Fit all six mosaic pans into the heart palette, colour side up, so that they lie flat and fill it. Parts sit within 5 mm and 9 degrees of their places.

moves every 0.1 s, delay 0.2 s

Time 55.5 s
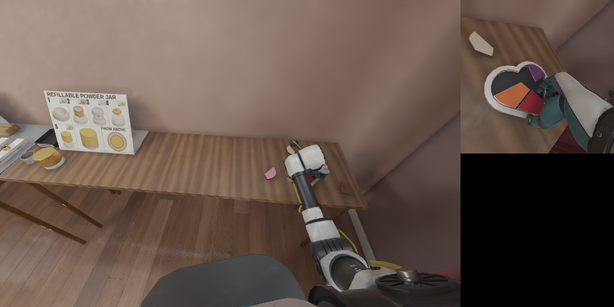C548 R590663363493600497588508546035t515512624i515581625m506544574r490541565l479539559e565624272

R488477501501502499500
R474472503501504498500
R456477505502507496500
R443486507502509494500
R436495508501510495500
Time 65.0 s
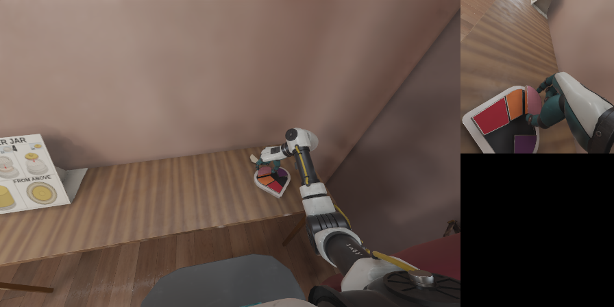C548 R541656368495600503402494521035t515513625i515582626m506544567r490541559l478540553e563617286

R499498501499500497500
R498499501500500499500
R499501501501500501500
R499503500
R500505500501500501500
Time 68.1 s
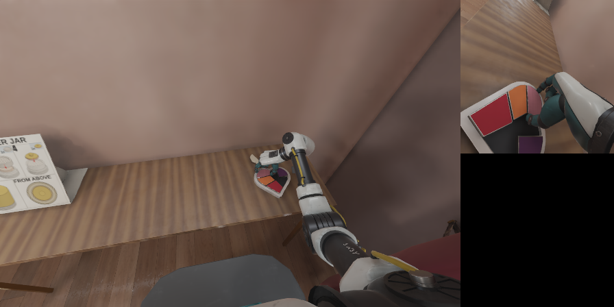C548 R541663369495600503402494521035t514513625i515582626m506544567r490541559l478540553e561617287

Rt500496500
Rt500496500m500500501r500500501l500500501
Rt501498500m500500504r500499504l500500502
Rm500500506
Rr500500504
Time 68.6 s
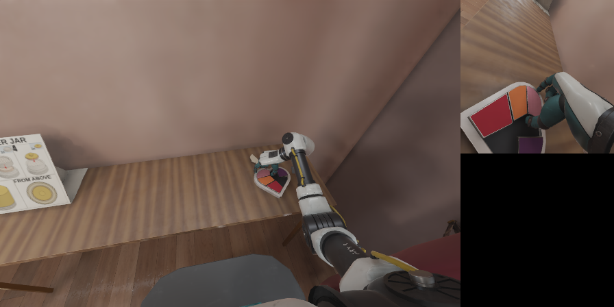C548 R541663369495600503402494521042t514508625i515586626m506544567r490541559l478540553e561617287

Rm500500504r500501503l500500502
Rr500500502
Rr500500502
Rl500500502
R500497499t500497500i500503500
R500492499l501499502
R502487498
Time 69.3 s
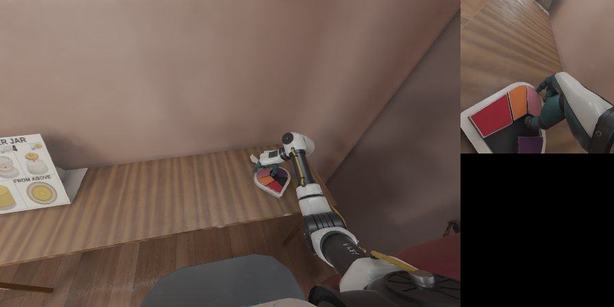C548 R541663369495600503402494521043t515507625i515587626m506544574r490540566l478540557e561617287

R513484496499500499500
R528485492498500496500
R543489489497500493500
R550494487497500489500
R546497488496500484500
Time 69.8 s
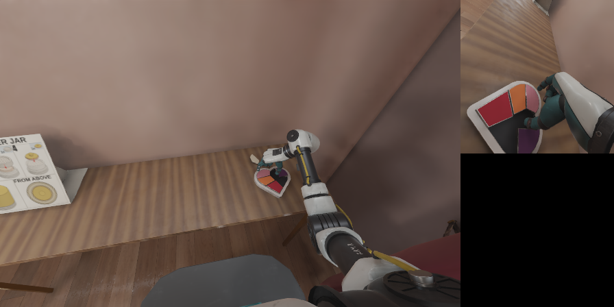C548 R546658367497600502402497521047t515504625i515589626m506544574r490540566l479539559e565616286

R536498490496500481500
R524499493497500485500
R515499495498500491500
R508499497499500496500
R503499498
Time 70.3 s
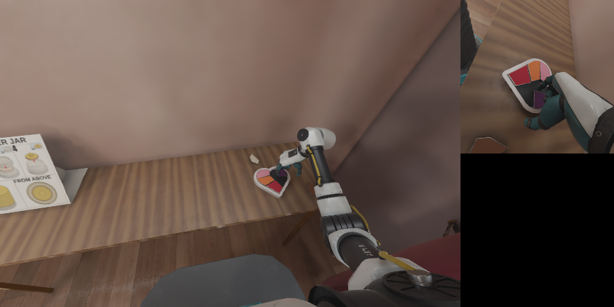C548 R566657362520598496404521521047t515504625i515589626m506544574r490540566l479539559e572615285

hold
hold
hold
R499500499
R499501499
R499504499
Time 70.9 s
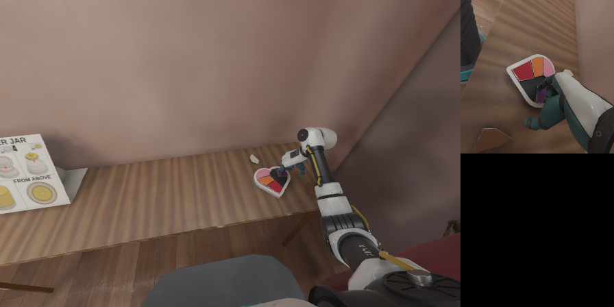C548 R569658361523597495405524520047t515504625i515589626m506544574r490540566l479539559e572615285

R499507499
R499508499
R500509499
R501509499
R501509499499500498500i500504500
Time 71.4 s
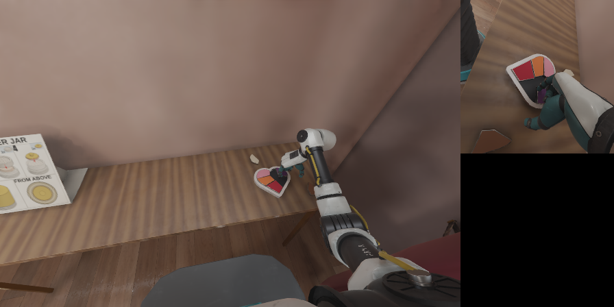C548 R569659362523597495405523520046t515504625i515587626m506544574r490540566l479539559e572615285

hold
Ri500505500
hold
Ri500506500
Ri499507499
R501508498
R501504498i499508499
R501499498
R500491499i500508500
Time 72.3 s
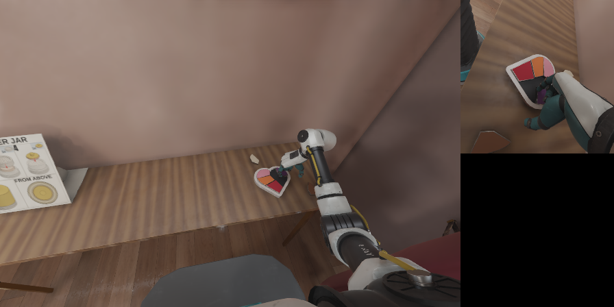C548 R569659363521598496404522520046t515504625i515587625m506544574r490540566l479539559e572615286

R499485499
R499485499i501500500
Ri500495501
hold
hold
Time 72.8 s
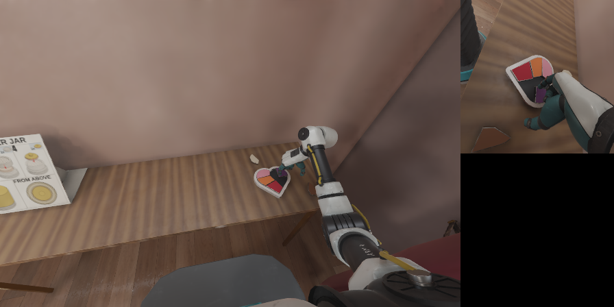C548 R569656361523597495405524520050t515504625i515595625m506544574r490540566l479539559e572614285

Ri500498500
R501497498500499500500t500510500i500490500
R504495496500496502500
R511495492500493506500t500501500i500501500
R519496488501489513500t500504500i500496500m500500499r500500499
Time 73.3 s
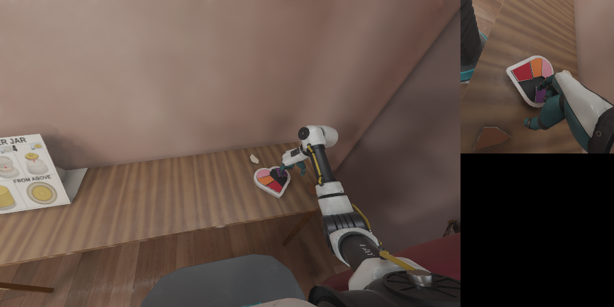C548 R569655361524597495405524520045t515506625i515588626m506544574r490540566l479539559e572614285

R529497482501484516500t500502500m499500500r499500500
R536497478501480516500t500503500i500498500r499500500
R538499476501478512500i500500499m500500501r500500501
R535501477500478506500t501505499i501494499m500500499r500500499
R527503482500482502500t500501500i500498500m501500500r501500500
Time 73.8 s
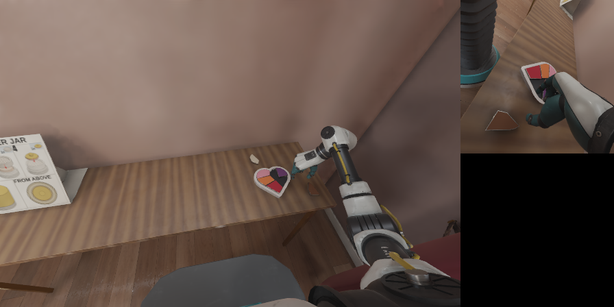C548 R579654355506600499400506498033t515513625i515580626m506544574r490540566l479539559e587608282

R517505488500488500500t500504499i500496500
R508505493500493500500t500499500i500502500m500500501
Rt500499500i500501500
hold
hold
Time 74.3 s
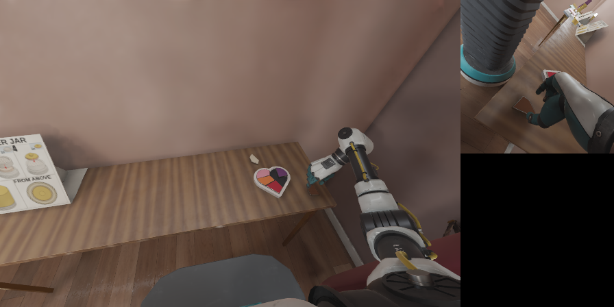C548 R591657347500600501404500472029t515517624i515577625m507544574r491540566l479539559e591604282

hold
R499504499500500499500
R499511499
R499517499499501499500
R500518499
R499515499
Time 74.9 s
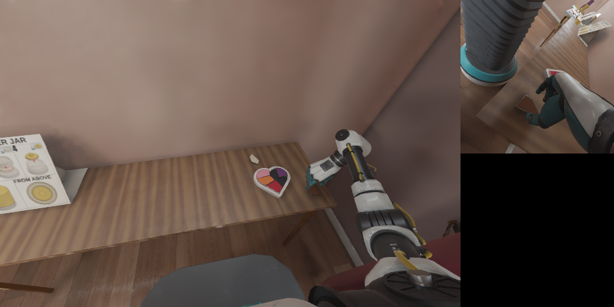C548 R591660347500600500404500471031t515515624i515579625m506544574r491540566l479539559e589604283

R499509499
R499503499
hold
hold
Rt500505500i500495500
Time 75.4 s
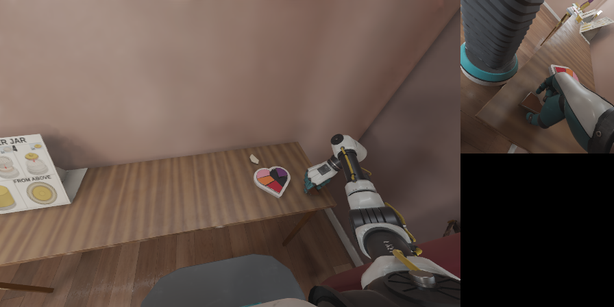C548 R591666347501600499404500472031t515515624i515579625m506544574r491540566l479539559e586605285

hold
Rt500505500i500495500
Rt500504500i500495500
Rt500504500i500495500
Rt500504500i500495500
Rt500504500i500494500
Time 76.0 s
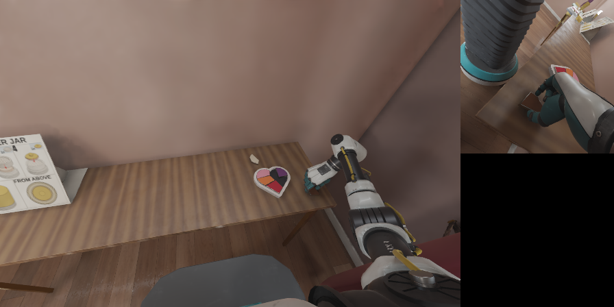C548 R591666347501600499404500472022t515521624i515572626m506544574r491540566l479539559e586605285

Rt500503499i500496499m500500499
Rt500505499i500494499m500500497r499500497l500500498
R500493499
R499485499501501500500t500508499i500493499m500500497l500500497
R494474501501506500500i501493499m500500497r500500497
R486468503500512500500m500500497l501501498
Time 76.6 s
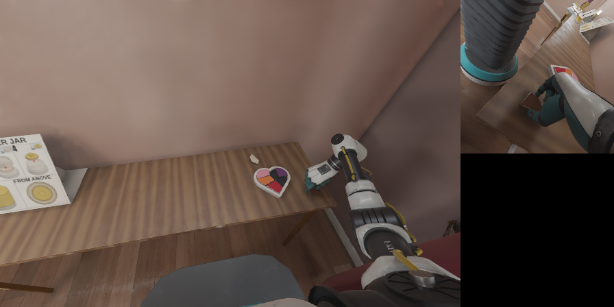C548 R591665347501600499404500472020t515522624i515570626m506544572r490540564l479539557e586605285

R475472507500521500500
R467481510500529501500t501506499m500500497r500501498l500501498
R461490512500533502500
R461494514500534503500
R462498514498534506500
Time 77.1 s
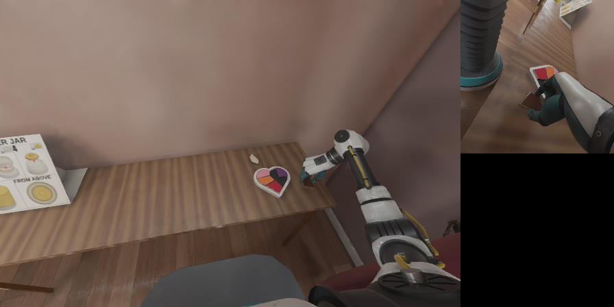C548 R581654351501600500400501504019t515523624i515570626m506544567r490540560l479541555e593605277

R464500514496533510500r500501499
R469502512495530511500
R474504510496525508500
R483508506498516504500
R491510502499508501500
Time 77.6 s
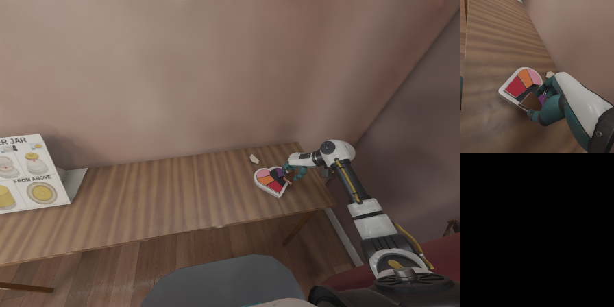C548 R564654358487599496417491555019t515523625i515570626m506544566r490541559l478541554e591611270

R497507499
R499502499
hold
hold
hold
hold
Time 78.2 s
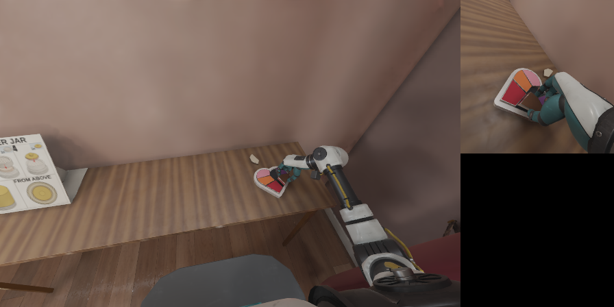C548 R561658359485599496424491564019t515523625i515570626m506544566r490542559l478541554e587615268

hold
R499498500
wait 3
R498499499501501500500
R498500499501501499500
R498502499
R498502500
R499503500
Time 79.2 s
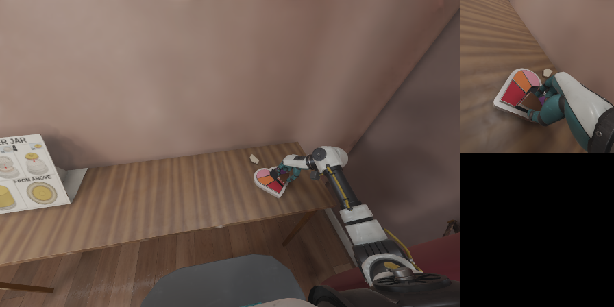C548 R561658359485599497424491564019t515523625i515570626m506544566r490542559l478541554e587615268

R499504499
R500506499
R499506499
R499503499t499506499
R499501499
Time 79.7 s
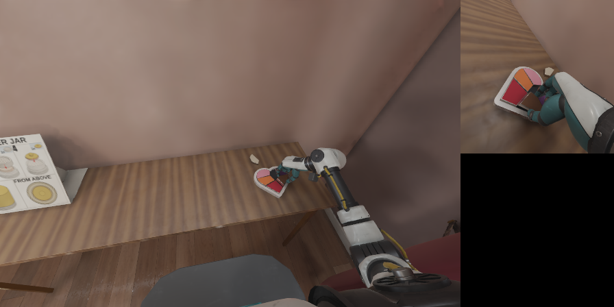C548 R561661359486599497424491564019t515523625i515570626m506544566r490542559l478541554e585616268

hold
R499500499
hold
hold
Rt501505499i501495499
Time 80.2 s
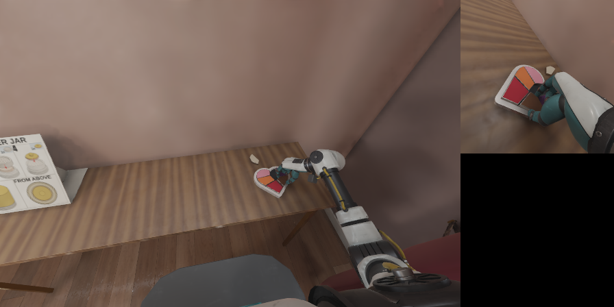C548 R561662359486599497424491564019t514522624i515570626m506544566r490542559l478541554e585616268

Rt500502500i500498500
Rt500499500i500501500
Rt500497500i500503500
Rt500494500i500505500
R500499500t500493500i500506499m500500503r500500502l500499502
Rt501493500i500504499m500500505l500499504
Rt501498500i500501500m500500506
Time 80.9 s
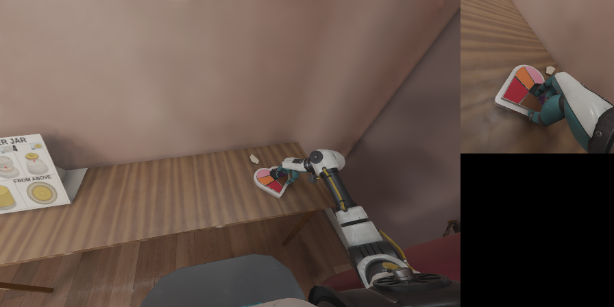C548 R560662359486599497424491564023t514521624i515573626m506544566r490542559l478541554e585617268

Rt501501500m500500505r500500502l501499503
Rt500503500i500499500r500500502l501500502
Rt500502500
R499498499r500500502l500500501
Rr500500502
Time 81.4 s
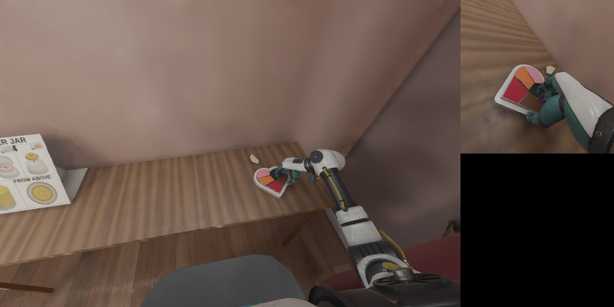C548 R561662360486599497424491564027t515517624i515576625m506544574r490541563l479539559e584616268

hold
R499495499t500490500i500510500r500499501
R499489499r500499501
R494482505501499499500
R485475514501498497500i500503500
R473476527502496493500r500500501
R463483538503495489500
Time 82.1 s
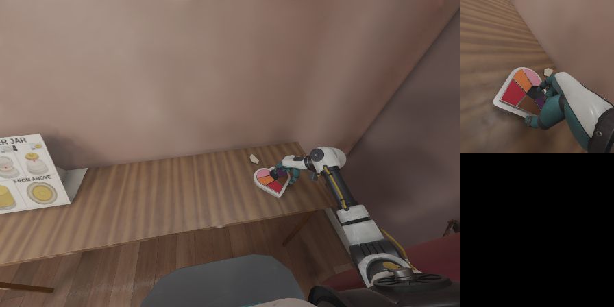C548 R559658361486599498423491564041t515508624i515585625m506544574r490540565l478539559e585616268

R456492545503494489500
R454496548501493493500
R457500545500493497500
R462504541501494499500
R472507530501496499500
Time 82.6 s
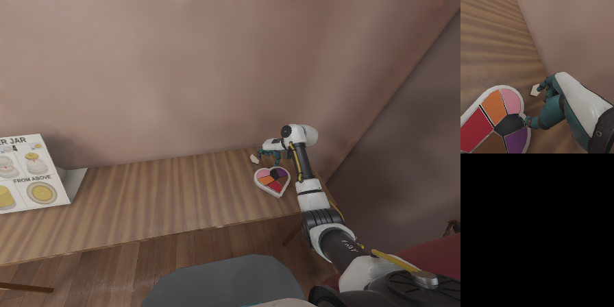C548 R542653381499600499417500556043t515507624i515586625m506544574r490540566l478539559e560616289

R482509518
R492508507501499500500
hold
hold
hold
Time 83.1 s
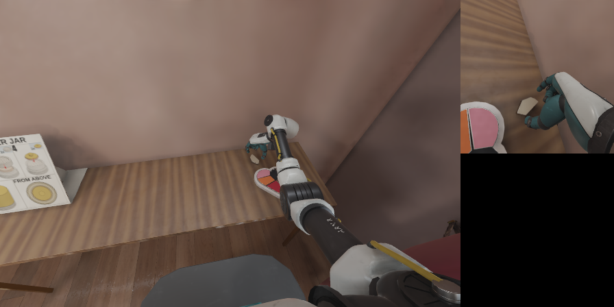C548 R532657392500600500414500551043t515507624i515586625m506544574r490540566l478539559e547605303

hold
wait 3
R500504498
R500511498500500499500
R499517498
R498517499
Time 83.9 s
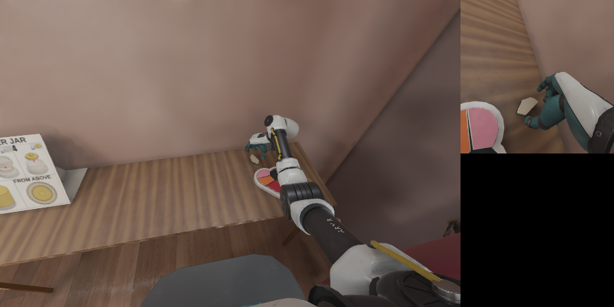C548 R532658392500600500414500551043t515507624i515586625m506544574r490540566l478539559e547605303

R499514499
R499509499
hold
hold
hold
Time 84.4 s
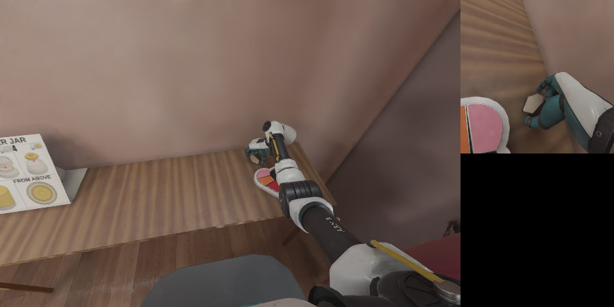C548 R533666392500600500414501551043t515507624i515586625m506544574r490540566l478539559e546604304

hold
Rt500505500i500495500
hold
Ri500495500
Rt500504500i500495500
Ri500495500
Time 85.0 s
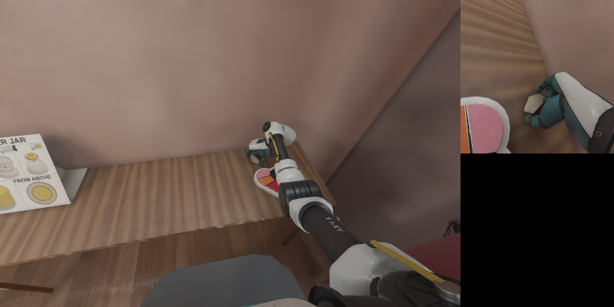C548 R532666392500600500414500551036t515512624i515581625m506544574r490540566l478539559e546604304

Rt500503500i500495500
Rt500499500i500499500
Rt500504500i500496500m500500499r500500499l501500499
Rt500506499i500495499m500500497r500500497l501500497
R500493498t500507499i500494499
R500486498t500507499i501494499m500500497r500500497
R504475494500503500500m500500497r500500497l500500498
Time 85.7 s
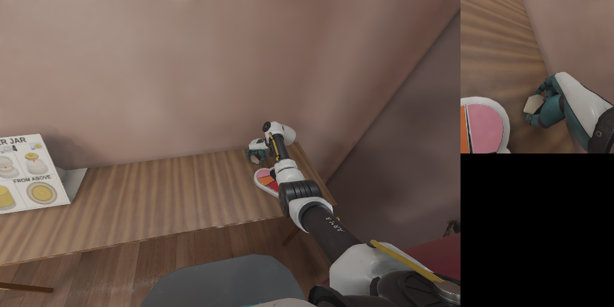C548 R532666392500600500414500551032t515514624i515577626m506544573r490540565l479539558e546604304

R509468487500507500500t500506500m500500497
R520472476500512500500m500500497r500500497l500501498
R528480467500517500500
R533491462496519503500
R534495462493520507500m500500499r499501499l500501499
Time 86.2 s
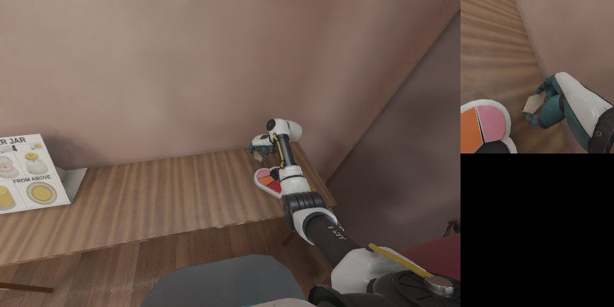C548 R536656388500600500419500559031t515514624i515577625m506544568r490540561l479539555e550612296

R533500465490519509500
R528504470489517509500
R518508480492512506500
R509510490
R502507497
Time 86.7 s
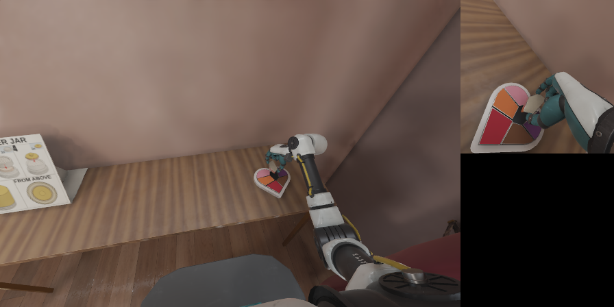C548 R551654370489599491441501581031t515514624i515577625m506544566r490541559l478541553e569620278

R500503499
R499500499500500500500
hold
R499498499
hold
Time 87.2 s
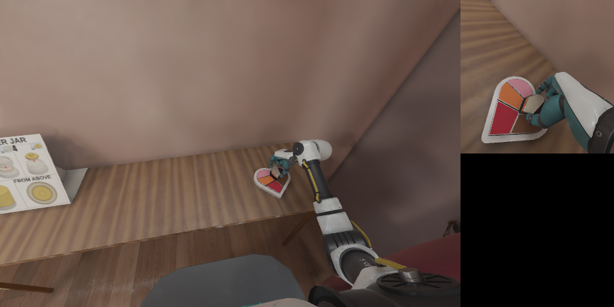C548 R554658368486598488446503584031t515514624i515577625m506544566r490541559l478541553e572620275

hold
R499497500
hold
R499498500
hold
hold
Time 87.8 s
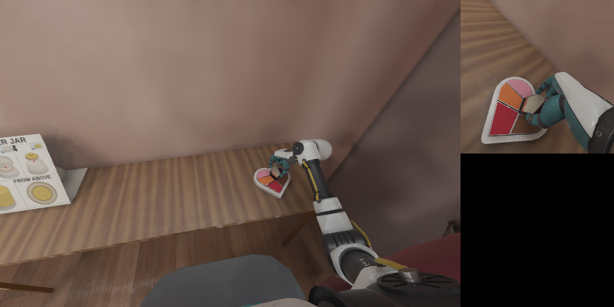C548 R553657368486598488446503584031t515514624i515577625m506544566r490541559l478541553e572620276

hold
R498499499501500500500
R498500499502500501500
R498501499
R499501499
R499502499
R499503499
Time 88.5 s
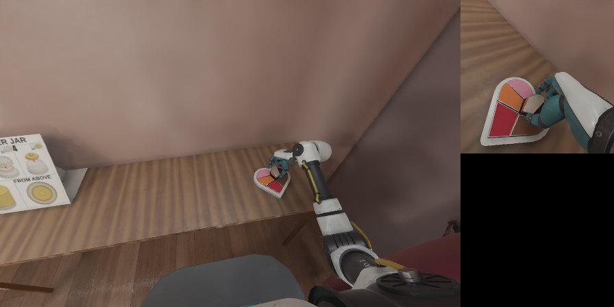C548 R553658368485598490446501584031t515514624i515577625m506544566r490541559l478541553e572620275

R499504499
R499503499
R500502499
hold
R499500499
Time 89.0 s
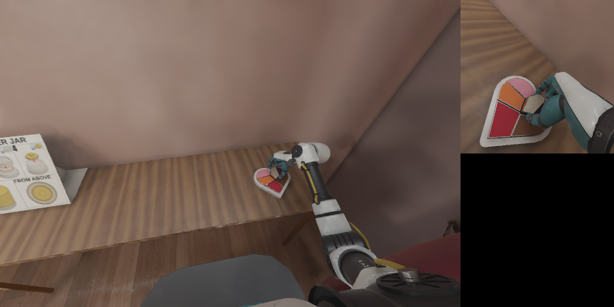C548 R553661368485598490446501584031t515514624i515577625m506544566r490541559l478541553e571621275

R499500499
hold
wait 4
R500498498
hold
hold
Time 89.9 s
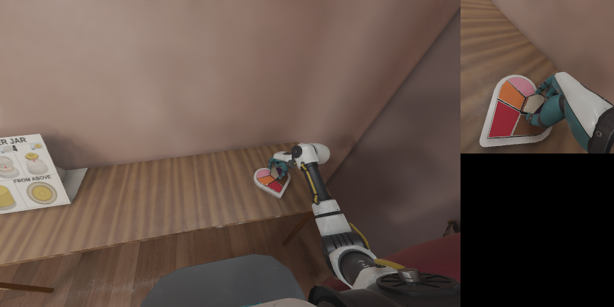C548 R553661368485598490446501584031t515514624i515577625m506544566r490541559l478541553e571621275

hold
Rt501503500i500497500
Rt500499500i500499500
Rt500498500i500502500
Rt500496500i500504500
Ri500504500
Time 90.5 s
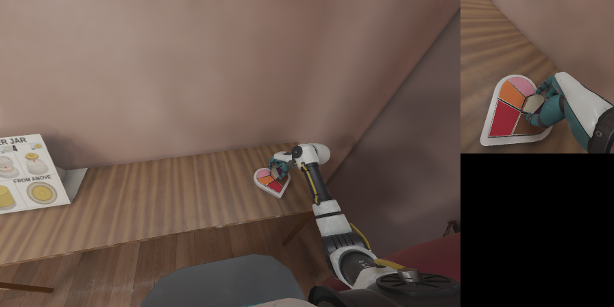C548 R553661368485598490446501584032t515514625i515578625m506544566r490541559l478541553e571621274

Ri500504500m500500503r500500502l500500502
Rt500499500m500500505r500498503l501498503
Rm500500506r501498503
Rr500499503l500500502
Rm500500503r500500502l500500502
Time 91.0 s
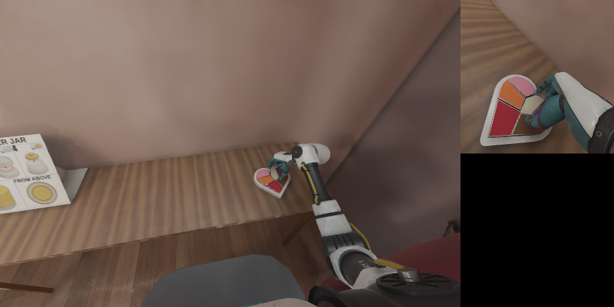C548 R553661368485598490446501584038t515510625i515582625m506544569r490540561l478541555e571621274

Rr500500502
Rr500500502l501499502
hold
R499497499r500501501
R499492499r500501501l500500501
R499485499
R498471499
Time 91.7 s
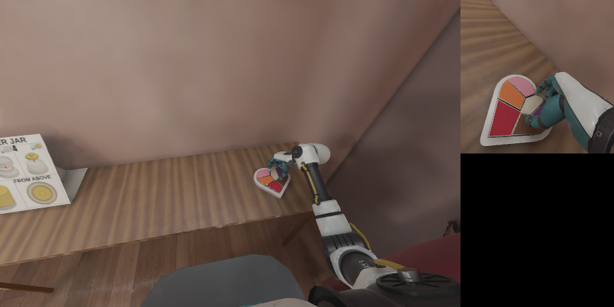C548 R553661368485598490446501584038t515510625i515583625m506544574r490539565l479539559e571621274

R495459500501500498500
R486452501504502493500
R476453502508504489500
R464465503508505489500
R460479504505506492500
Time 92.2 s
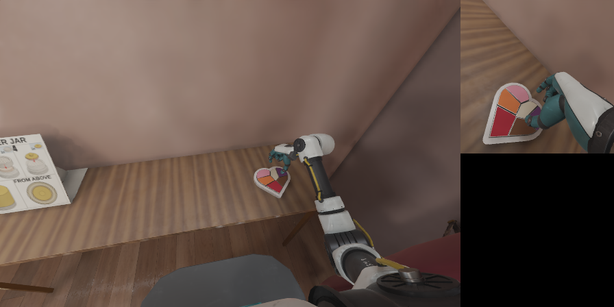C548 R551647368489599492446501584038t515510625i515583625m506544574r490540566l479539560e571620276

R465491504502505496500
R477496503501504498500
R489498501
hold
hold
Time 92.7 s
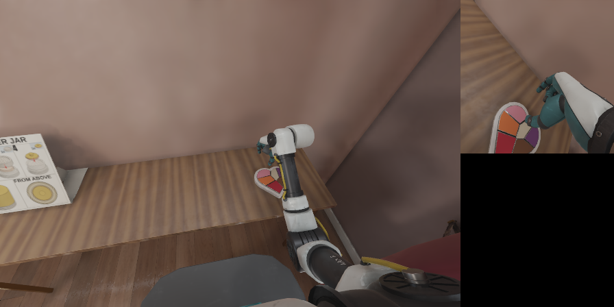C548 R537638371500600500454500589038t515510625i515583625m506544574r490540566l479539560e550624279

hold
hold
hold
hold
hold
